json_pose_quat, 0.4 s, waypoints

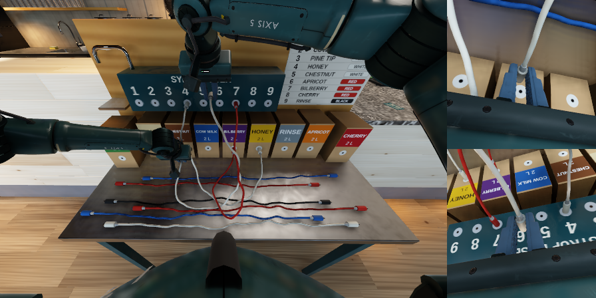R 537 38 1137, 50 -2 -87, 1 100 -2, 14. L 550 173 862, 51 0 -86, 0 100 1, 14. Base. Head 0 41. Camera 113 0 1303, 75 0 -66, 0 -100 0
{"right": {"position": [0.537, 0.038, 1.137], "rotation": [0.257, 0.002, 0.966, -0.009], "gripper": 0.014}, "left": {"position": [0.550, 0.173, 0.862], "rotation": [0.265, 0.002, 0.964, 0.002], "gripper": 0.014}, "base": [0.000, 0.000, 0.000], "head": [0.001, 0.722]}

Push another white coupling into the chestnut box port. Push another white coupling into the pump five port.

{"right": {"rotation": [0.256, 0.003, 0.967, -0.009], "gripper": 0.000}, "left": {"position": [0.567, 0.181, 0.865], "rotation": [0.264, -0.003, 0.964, 0.004], "gripper": 0.000}}
